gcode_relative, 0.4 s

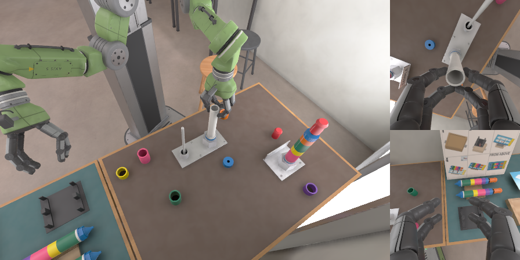R 236 -554 261, 60 -30 -74, -44 -90 0, 53, tips 18 -35 146, 18 35 146, -18 35 146, -18 -35 147. L 463 -98 203, 0 0 -100, -100 -3 0, 24, tips 19 20 146, 18 -20 146, -18 -6 142, -18 6 142. Camera 670 -509 747, -33 45 -83, 80 60 1

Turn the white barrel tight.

T1 G91 G1 X0.0 Y0.0 Z0.0 A0.0 B0.0 C0.0 S54.0
T2 G91 G1 X13.2 Y-6.0 Z-0.6 A-0.2 B0.1 C-47.8 S9.0
T2 M100 (thumb) 0.1 1.1 0.6
T2 M100 (index) 0.0 -3.0 1.6
T2 M100 (middle) 0.0 -2.3 0.9
T2 M100 (ring) 0.0 2.3 0.9
